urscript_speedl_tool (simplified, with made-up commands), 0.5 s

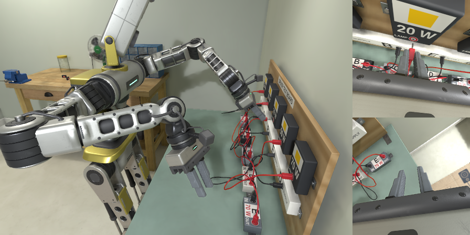R 59 391 403, 39 88 -27, -57 0 -82, 27. L 335 394 789, 66 73 -16, -24 0 -97, 12. Base. Camera 1474, -1 44 90, 100 3 0

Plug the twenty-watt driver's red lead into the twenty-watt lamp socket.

right: speedl(in_tool([0.000, 0.000, 0.000, 0.00, 0.00, 0.00]), a=5)
right: rq_move(193)
left: speedl(in_tool([0.018, -0.002, 0.019, 0.00, 0.00, 0.00]), a=5)
left: rq_move(255)
set_base([0.000, 0.000, 0.000])
